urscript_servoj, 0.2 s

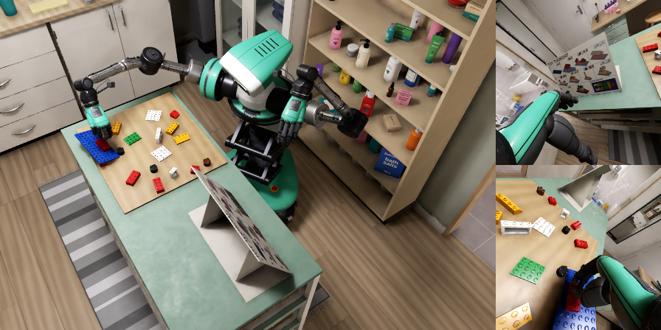R joints -23 124 44 52 145 -85 -71, 606 -441 95, 4 -6 -100, 51 86 -3, 0, tips 16 45 122, 24 60 127, 6 57 125, -10 40 62, -21 39 57. L joints 156 61 -71 103 99 -115 44, 426 281 281, 1 0 -100, -100 0 -1, 96, tips 15 12 123, 21 -106 124, 4 -106 125, -13 -107 122, -28 -104 102. Torso joints 74. Base. Camera 1468 599 1412, -57 -26 -78, -43 90 1
servoj([-0.3936, 2.1637, 0.7613, 0.9108, 2.5355, -1.4818, -1.2404]) # right
rq_move(255) # right
set_thumb([0.016, 0.045, 0.122]) # right
set_index([0.024, 0.060, 0.127]) # right
set_middle([0.006, 0.057, 0.125]) # right
set_ring([-0.010, 0.040, 0.062]) # right
set_little([-0.021, 0.039, 0.057]) # right
servoj([2.7268, 1.0595, -1.2313, 1.7957, 1.7275, -2.0024, 0.7666]) # left
rq_move(0) # left
set_thumb([0.015, 0.012, 0.123]) # left
set_index([0.021, -0.106, 0.124]) # left
set_middle([0.004, -0.106, 0.125]) # left
set_ring([-0.013, -0.107, 0.122]) # left
set_little([-0.028, -0.104, 0.102]) # left
set_torso([0.074])
set_base([0.000, 0.000, 0.0000])

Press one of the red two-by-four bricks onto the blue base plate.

servoj([-0.3516, 2.1312, 0.7572, 0.9954, 2.4769, -1.4225, -1.2872]) # right
rq_move(57) # right
set_thumb([0.015, 0.001, 0.124]) # right
set_index([0.025, 0.091, 0.127]) # right
set_middle([0.005, 0.090, 0.127]) # right
set_ring([-0.010, 0.041, 0.065]) # right
set_little([-0.021, 0.039, 0.059]) # right
set_base([0.000, 0.000, -0.0002])
